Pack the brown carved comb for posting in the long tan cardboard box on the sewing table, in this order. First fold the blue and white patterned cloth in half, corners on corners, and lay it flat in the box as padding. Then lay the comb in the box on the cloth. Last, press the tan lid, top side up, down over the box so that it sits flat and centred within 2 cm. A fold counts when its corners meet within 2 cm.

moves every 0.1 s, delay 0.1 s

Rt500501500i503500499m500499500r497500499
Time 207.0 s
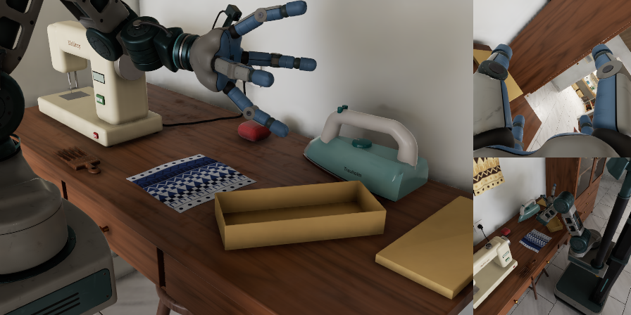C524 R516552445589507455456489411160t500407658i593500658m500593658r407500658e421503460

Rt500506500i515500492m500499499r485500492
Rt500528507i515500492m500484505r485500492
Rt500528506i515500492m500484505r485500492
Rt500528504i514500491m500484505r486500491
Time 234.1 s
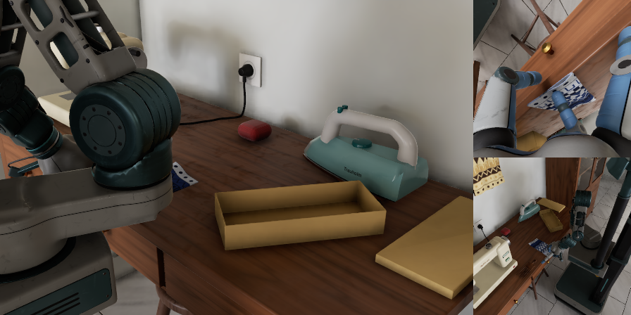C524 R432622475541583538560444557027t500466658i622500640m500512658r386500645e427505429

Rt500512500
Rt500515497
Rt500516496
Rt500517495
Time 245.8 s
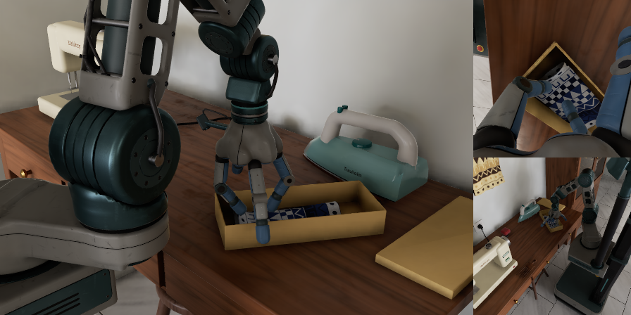C524 R502611449500600501599500517033t500486657i622500640m500538657r386500645e473497405

R502471501
R501478500
R501488500
hold
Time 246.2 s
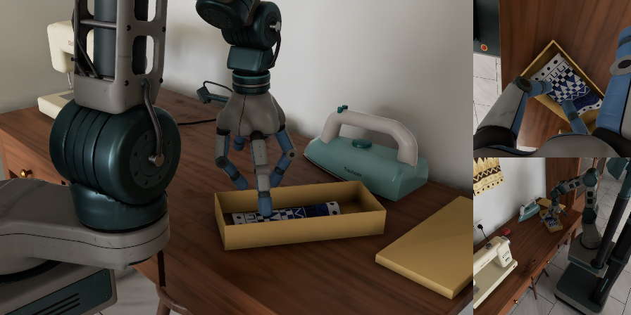C524 R503599449500600501599500517033t500486657i622500640m500538657r386500645e469495399

R500500500
hold
Rt500510496i493500505m500511500r506500504
Rt500522487i486500510m500515502r514500509
Rt500523485i486500510m500515502r515500509
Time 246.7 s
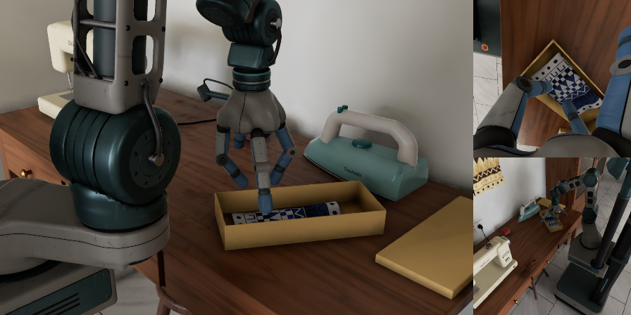C524 R503599449500600500599500517033t500489657i621500640m500540657r387500646e468495399

Rt500521483i486500509m500515501r515500508
Rt500519480i485500508m500514500r515500507
Rt500517479i485500508m500512499r516500506
Ri485500506m500509498r516500505
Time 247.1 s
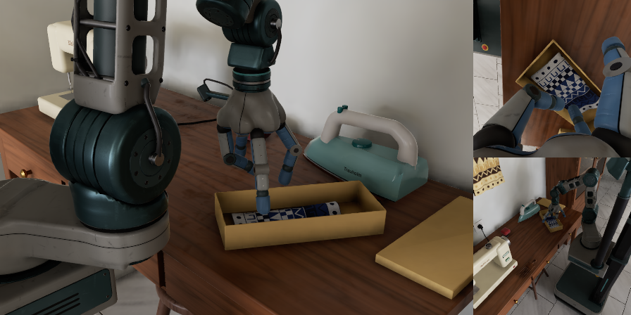C524 R503599449500600500599500517022t500518635i603500652m500559659r405500656e468495399

Ri484500506r516500505
Ri484500505m500503499r514500503
Ri484500504r511500502
Ri485500504r508500501
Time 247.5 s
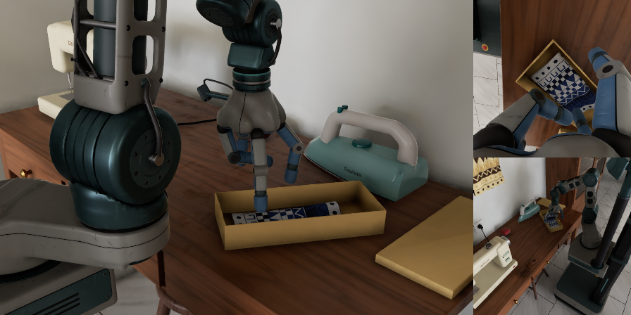C524 R503599449500600500599500517020t500528621i582500661m500568657r425500663e468495399

Ri487500502r507500500
Ri490500501r506500500
R499500501500499500500r505500500
R492500506500494500500i494500500r505500500
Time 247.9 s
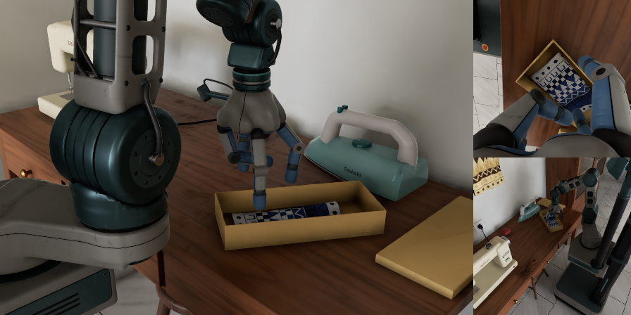C524 R503599449500600500599500517020t500528621i569500663m500568657r433500663e468495399

R482500513501489500500i495500499r505500499
R472500521503482499500i495500499r504500499
R464500526504476498500i495500499r504500499
R459501529504473499500i494500499r505500499
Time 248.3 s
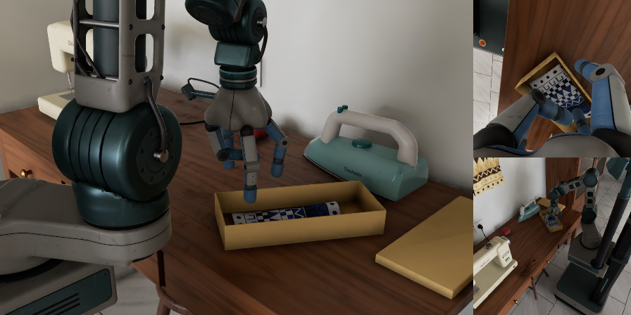C524 R496599454501600502595499532021t500528621i562500663m500568657r439500663e467494400

R458500531504472499500i494500499r505500499
R457501531504472499500i494500499r505500499
R456500531504472499500i495500499r505500499
R457500531504472499500i495500499r505500499
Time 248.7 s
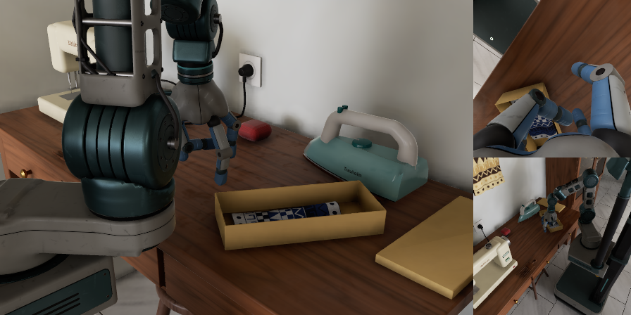C524 R478599468501600508574494567021t500528621i556500661m500568657r444500661e465494404

R457500532504472499500i496500498r505500498
R457501532505472499500i496500498r504500498
R457501531505471499500i496500498r504500498
R458500531504471499500i495500498r505500498
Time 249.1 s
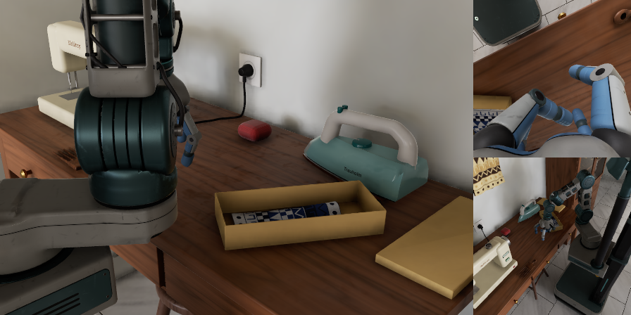C524 R459600482498599514539488591021t500528621i550500660m500568657r450500660e463494413

R458500531504472499500
R457501531504472499500
R457500531505472499500e488507528
R458500532505472499500e487508529
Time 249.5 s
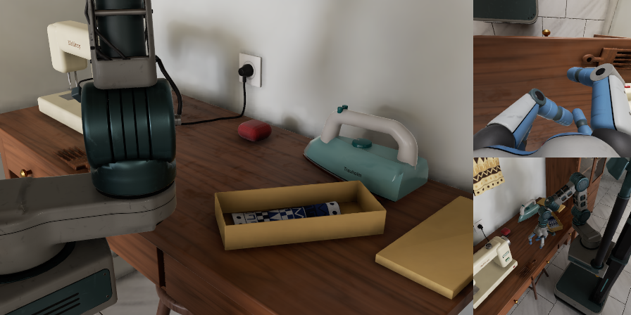C524 R441600495493598518497482598021t500528621i546500658m500568657r454500658e459496426

R458500531505472499500e486508529
R460501530504474499500e486508529
R463501527504476499500
R471500521504481500500
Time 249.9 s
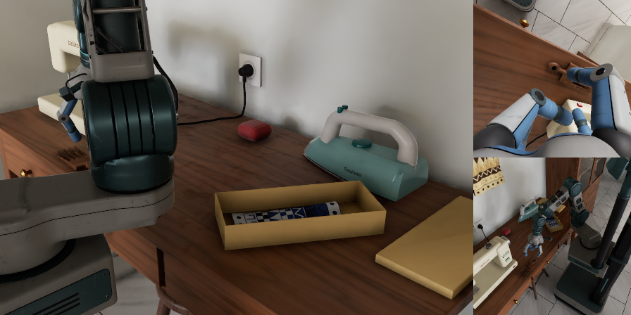C524 R422600509487597520457477587021t500528621i545500658m500568657r454500658e452499439

R479500515503486500500
R490500508
R497499503501498500500
hold
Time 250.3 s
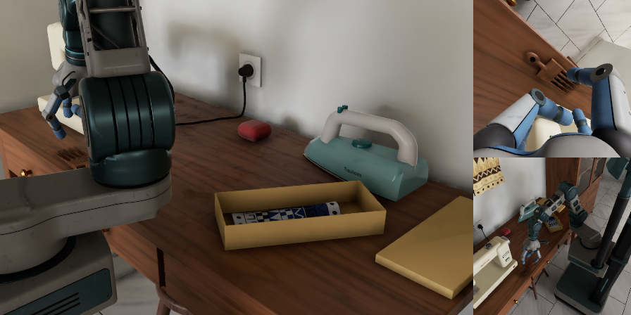C524 R413600516484597520439474575021t500528621i545500658m500568657r454500658e448502446

hold
R499511501500500500500
R497521502
R496529504500499500500
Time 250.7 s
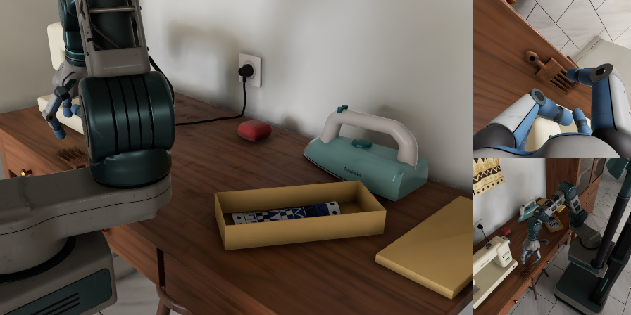C524 R413602516484597520439474575021t500528621i545500658m500568657r454500658e448502447

R496531504
R497527502
R498521501
R500516500
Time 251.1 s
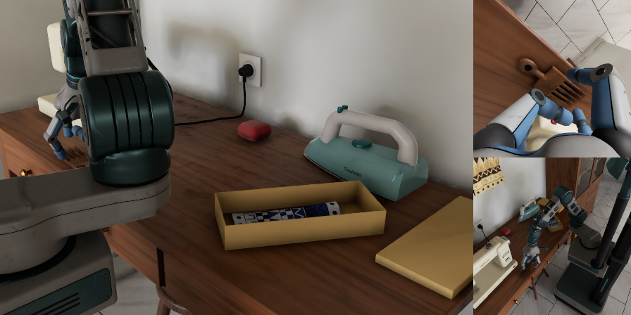C524 R411614518483597520438474574021t500528621i545500658m500568657r454500658e445506453

R500512500
R500507500
hold
hold
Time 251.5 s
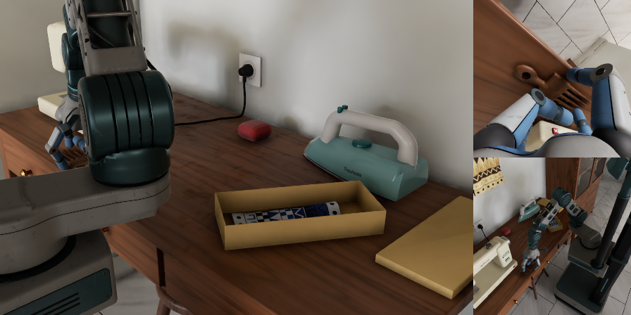C524 R411620518483597520438474574021t500528621i545500658m500568657r454500658e443508456

Ri498500500r502500500
Ri499500500
hold
Ri499500500r502500500
hold
Rr502500500
Ri499500500
Rr502500500
hold
Rr502500500
Ri499500500
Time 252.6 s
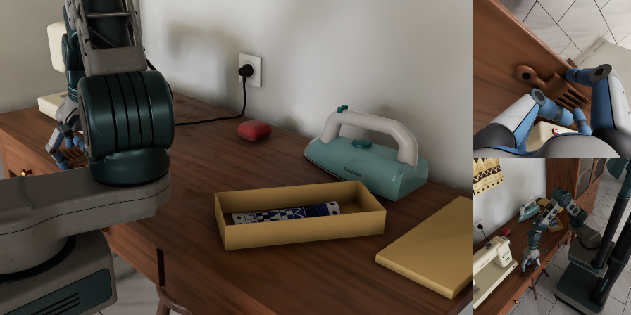C524 R411620518483597520438474574021t500528621i544500658m500568657r460500658e443508456

Rr502500500
R500500499
R499500498500503500500r502500500
R497500497500507500500i499500500
R495500496501511501500r502500500
R494500495502515501500i499500500
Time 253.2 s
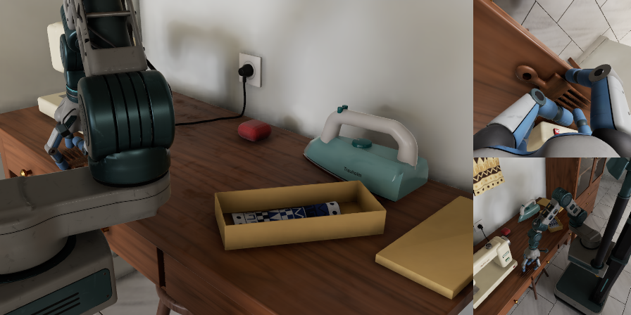C524 R410620517484597521442474577021t500528621i543500658m500568657r461500658e443508455

R493500494502517501500i499500500
R492500494502517501500i498500500
R491500494502518501500
R491500494502518501500
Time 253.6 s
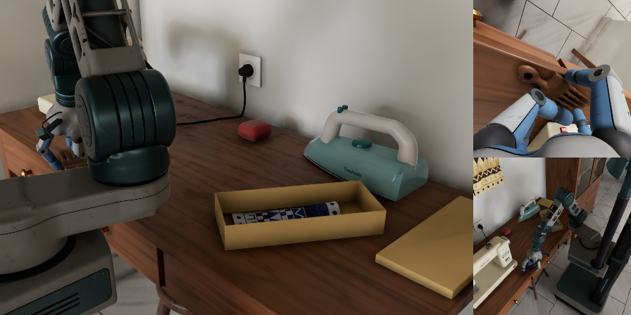C524 R407620515488596527462471588021t500528621i542500658m500568657r463500658e440507453

R491500495502518500500i498500500r501500500e488502494
R492500495502518500500
R492500495502518500500
R491500495502517500500i498500500
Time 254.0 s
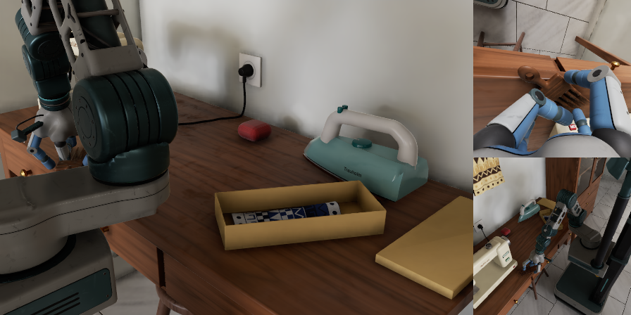C524 R404620513496595532488468594021t500528621i539500657m500568657r463500658e435507450

R491500496502517500500
R491500496502518500500
R491501497502518500500i499500500
R491500497502518499500
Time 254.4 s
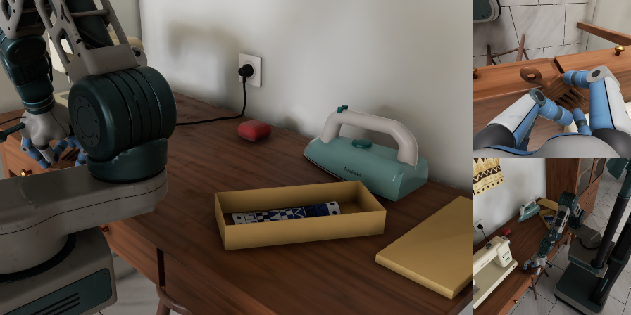C524 R401620512505594535513465593021t500528621i538500657m500568657r463500658e429508450

R493500498502518499500
R494500500502517499500r501500500
R495500501502517499500
R495501502502518499500
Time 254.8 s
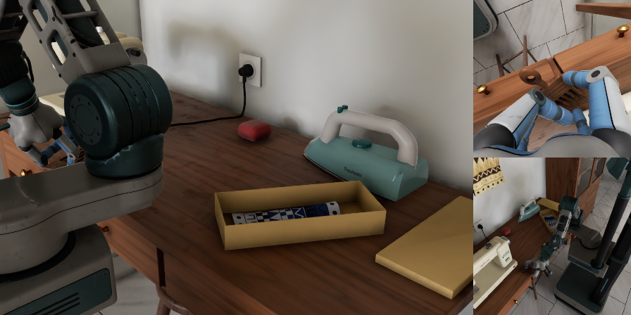C524 R398620511515593535537462585021t500528621i537500657m500568657r463500658e422510451

R496501503502518499500
R496500503502518498500
R496500503501518499500
R496500503501518499500r501500500
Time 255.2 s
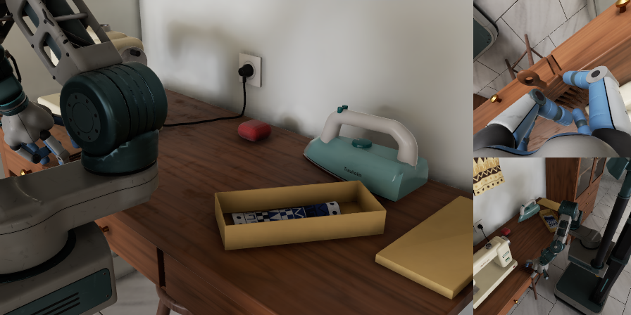C524 R396620512526591532558459571021t500528621i537500657m500568657r464500658e415513454

R498500503501518499500
R498501503501517499500
R499501504500517500500r501500500
R499500504500516500500i499500500
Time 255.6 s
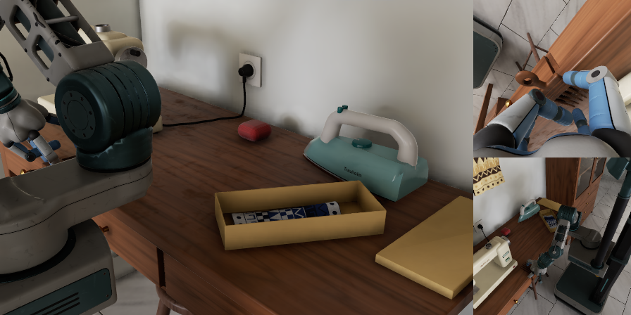C524 R395620513535591524574458552021t500528621i537500657m500568657r464500658e410517458

R499500503500512500500
R500500502500508500500
hold
R500500500
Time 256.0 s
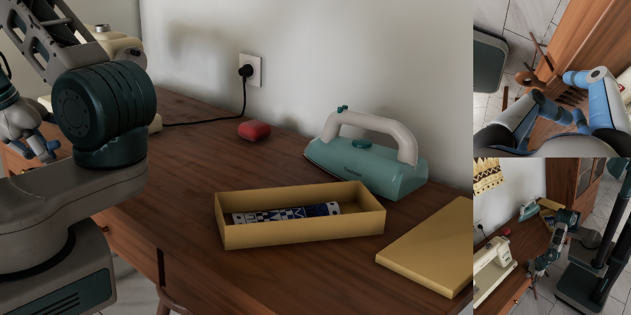C524 R395620514538591517583458537021t500528621i537500657m500568657r464500658e407519461

hold
R500500500500500500500
hold
R500500499500497500500
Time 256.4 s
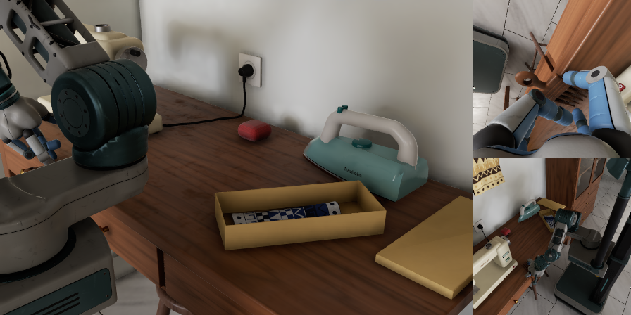C524 R395620514538591517583458537021t500528621i537500657m500568657r464500658e407519462

R499500498500492500500
R499500497500487500500
R498501497500484500500e507498489
R498500496500483500500
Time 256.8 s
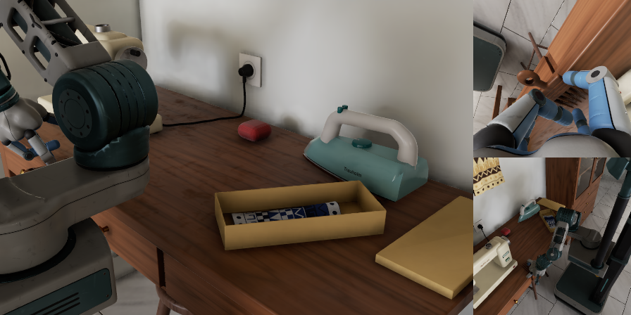C524 R394620513536591522577458548021t500528621i537500657m500568657r464500658e408518460

R499500496500484500500
R499500497500487500500
R499500498500491500500
R499500499500495500500
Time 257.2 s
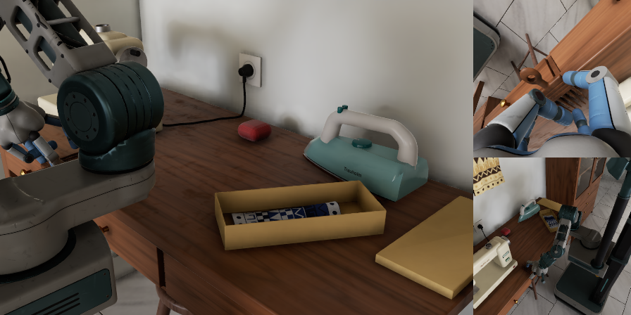C524 R393620512530591530565458563021t500528621i537500658m500568657r464500658e411516455

hold
R500500500
hold
Ri502500500m500503500r499500500
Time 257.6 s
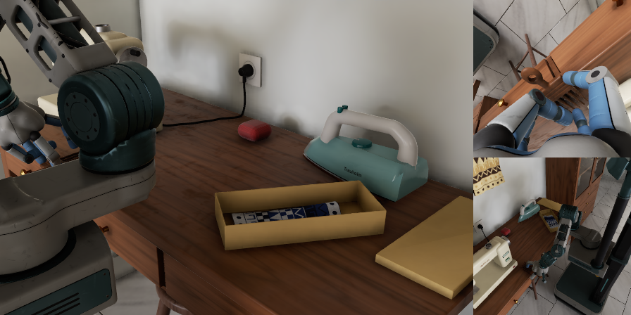C524 R393620512530591530563458565021t500528621i537500658m500568657r464500658e412516455

Ri501500500m500499501
Ri501500500
Ri502500500m500499501r499500500
Rm500499501r499500500
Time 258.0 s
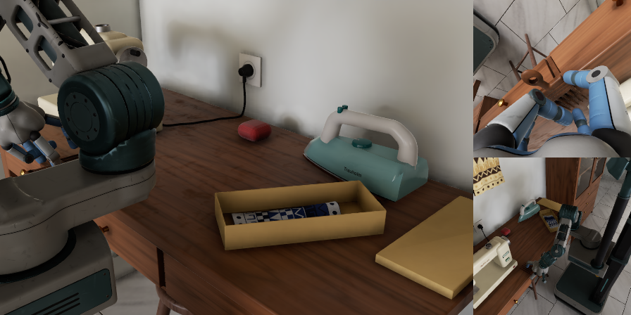C524 R393620512530591530563458565020t500528621i539500658m500568658r463500658e412516455

Rr499500500
Ri502500500
Rr499500500
hold
Ri502500500
Rr499500500
hold
Ri502500500
Ri504500500m500501501r497500500
R500500501500502500500i504500500
R499500502500504500500r497500500
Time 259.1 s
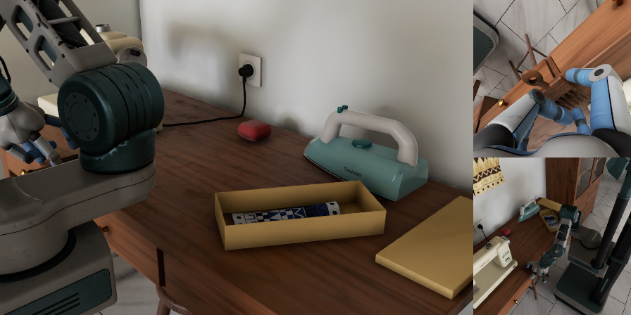C524 R393620512530591530563458565020t500528621i544500658m500567659r460500658e412516455

R499502502500504500500m500502501r497500500
R500503502500503500500m500503500r497500499
R500505501m500503500r497500499
R500507500m500503500r496500500
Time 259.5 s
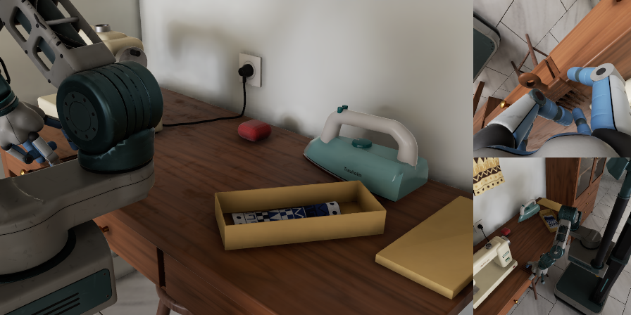C524 R393621513531591529566458562022t500528621i547500658m500570660r456500658e410517456

R500505500m500503500r497500500
R500502500
Rm500503500
hold
Ri496500500r504500500
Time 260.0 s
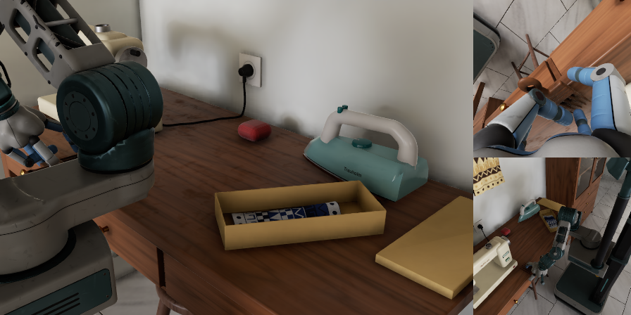C524 R393623513531591529566458562027t500528621i547500658m500574660r453500658e410518457

Ri497500501m500502500r503500501
Rm500502500
Ri497500501m500502500r503500501
Ri496500501m500502500
Ri496500500m500502500r504500500
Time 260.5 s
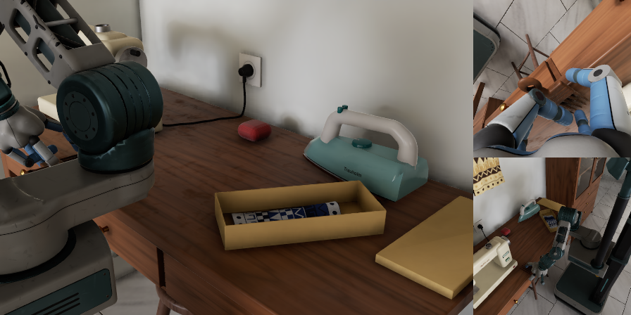C524 R393623513531591529566458562029t500528621i543500659m500576660r457500659e410518457

Ri495500500m500502500r504500500
Ri495500499m500502500r504500500
Ri495500499m500502500r504500500
Ri495500500m500502500r504500500
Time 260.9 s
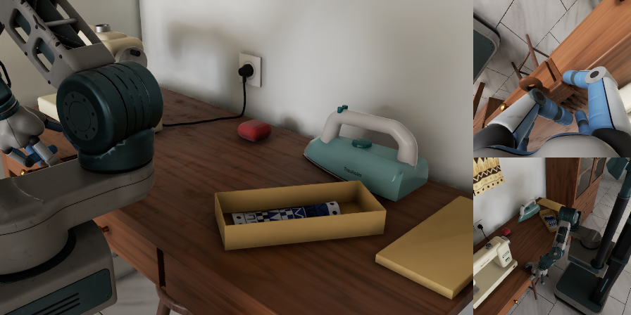C524 R393623513531591529566458562031t500528621i537500659m500579660r461500659e410518457

Ri496500500m500502500r504500500
Ri496500500m500502500r505500500
Ri495500499m500503500r505500499
R500499500
R500494500m500503500
R500489500i495500499m500503499
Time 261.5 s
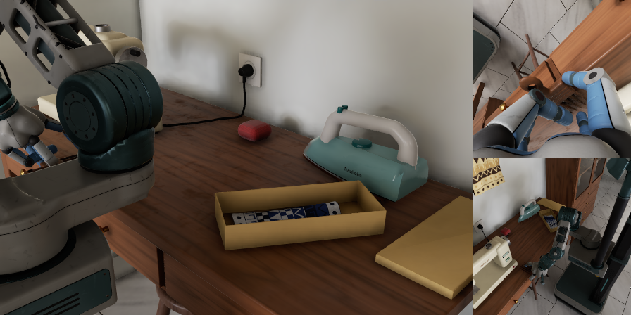C524 R393623513531591529566458562036t500528621i536500659m500583660r462500659e410518457

R502483500m500504499
R504478500
R507473499
R510470499
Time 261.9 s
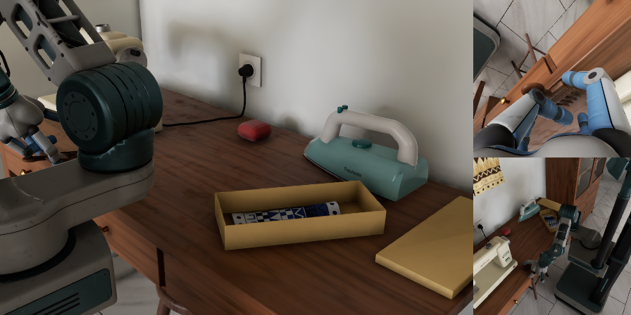C524 R394616513531591529566458562039t500528621i536500659m500587659r462500659e412514455

R511468499500501500500
R513469498
R520471494500502499500
R527476489500503499500
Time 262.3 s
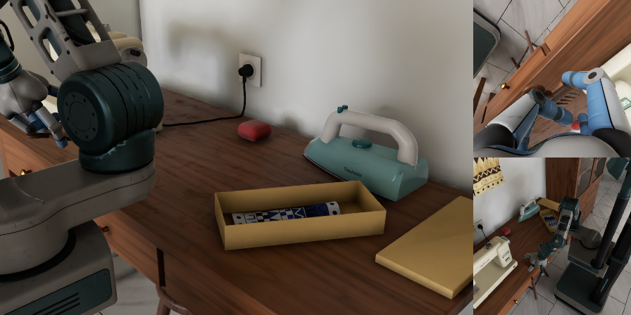C524 R398602512531591529567458561040t500528621i536500659m500587659r462500659e419507451

R535485484500505500500
R540494480500506500500
R543498478499506500500
R543499477499506500500
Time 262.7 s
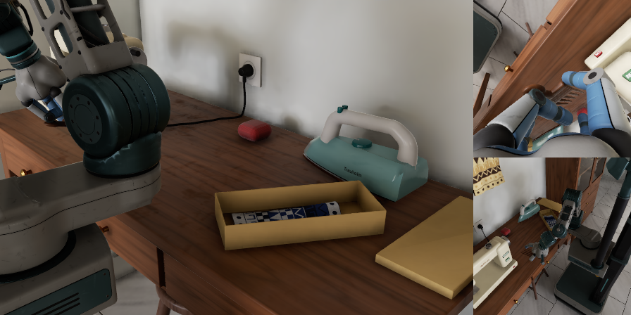C524 R413595506532591527571458557040t500528621i536500659m500587659r462500659e431502443

R543500476499507500500
R543500476499507500500
R544500477499507500500
R544500477500507500500
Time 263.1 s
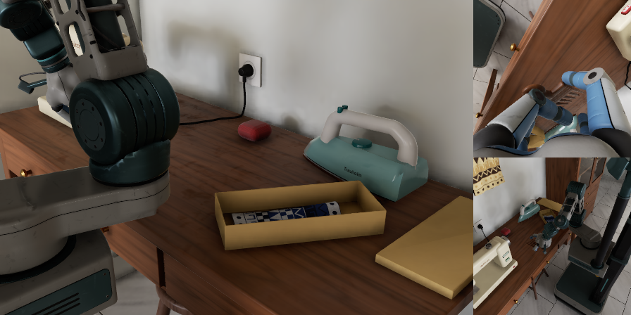C524 R434595494535591523577459549040t500528621i536500659m500587659r462500659e446497430

R543500477500506500500
R543499477499506500500
R543499477499507500500
R544500477499507500500
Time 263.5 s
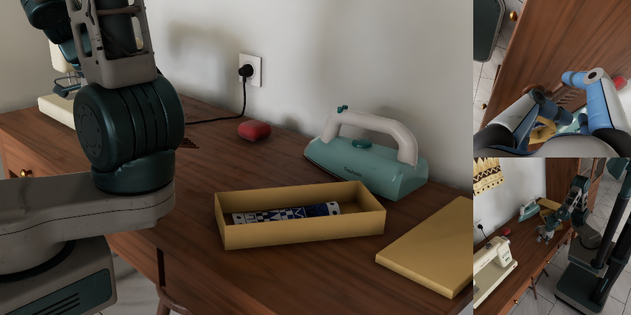C524 R450595485536591520580459543040t500528621i536500659m500587659r462500659e453495422

R544500477500506500500
R543500477500506500500
R543499476499507500500
R543499477500507500500
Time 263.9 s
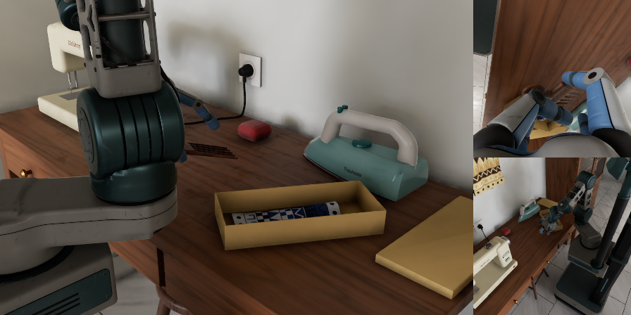C524 R469595475537592516585460535040t500528621i536500659m500587659r462500659e460494410

R543500477500506500500e502500476
R543500477500506500500e500500479
R543499476500507500500e501500482
R543500478500506500500
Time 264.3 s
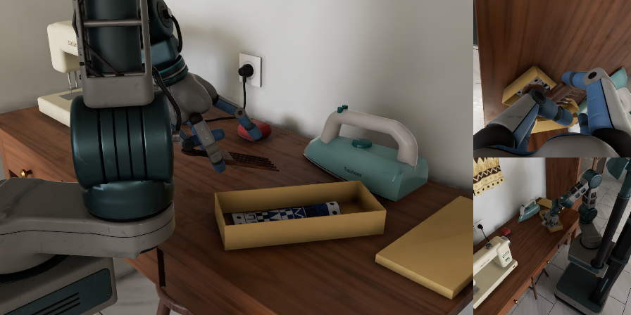C524 R488595464538592512588460527040t500528621i536500659m500587659r462500659e462494400

R542500478500506500500
R538500479500506500500
R531499483500505500500
R523499488500503499500
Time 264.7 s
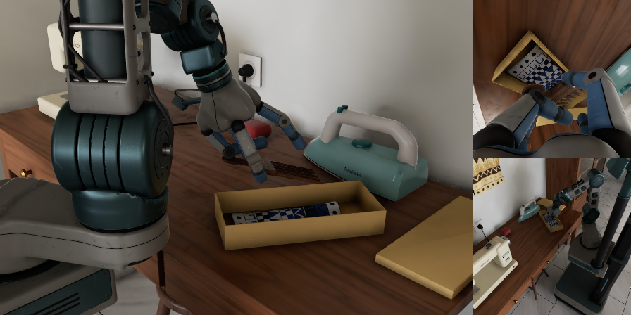C524 R506595454538592508590461519040t500528621i536500659m500587659r462500659e463494395

R512499494500502499500
R503500498
R500500500
hold
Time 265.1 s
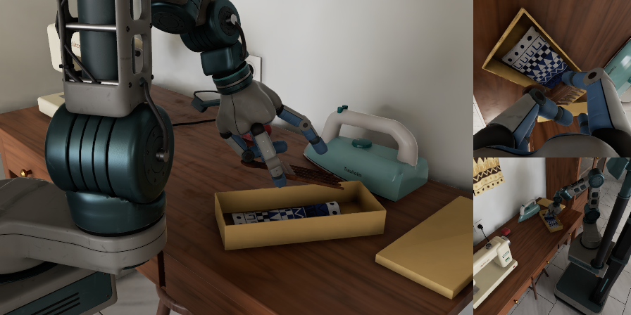C524 R512595451538592507591461516040t500528621i536500659m500587659r462500659e463494394

R500501500
R499508500500500497500
R499516500501500493500
R499523501501500491500
R499526501502500490500e497508523
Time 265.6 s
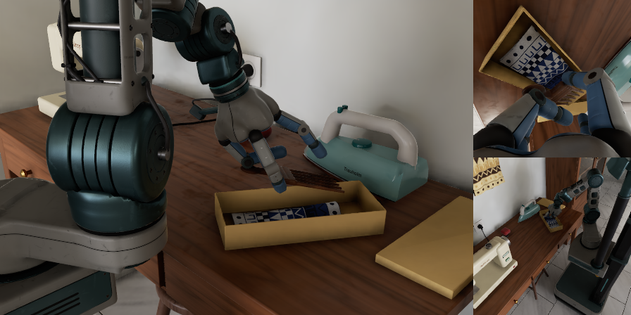C524 R512600451544589508588455515040t500528621i536500659m500588659r462500659e464495399

R499524501502500493500e496510520
R498519499501500496500e497510517
R499517500e498508512
R499516500
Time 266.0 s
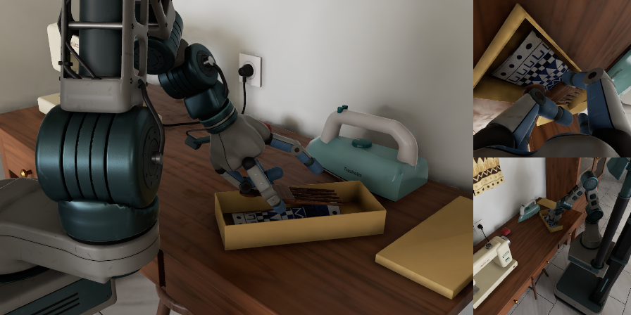C524 R512609451552585509584447515040t500528621i536500659m500588659r462500659e463498406

R500514499
R500513500
hold
R499505499i498500500m500502500r503500500
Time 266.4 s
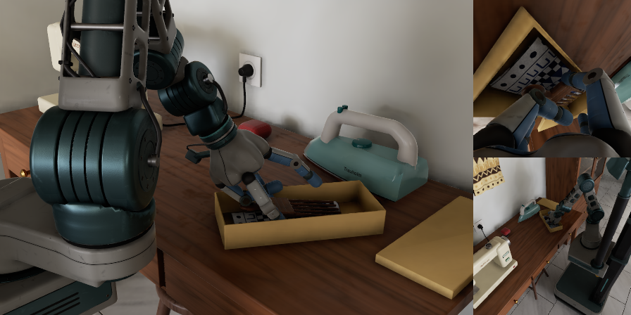C524 R512614451553585509583447514040t500528621i534500659m500588659r463500659e463500410

hold
Rm500502500
Ri504500500m500503499r497500500
Ri503500500m500504499
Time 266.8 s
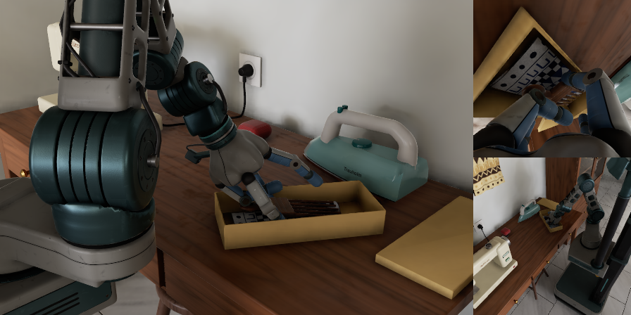C524 R512614451553585509583447514042t500528621i535500659m500590659r463500659e463500410

Ri503500499r497500499
hold
Ri504500500r496500500
R499505499i507500501r494500501
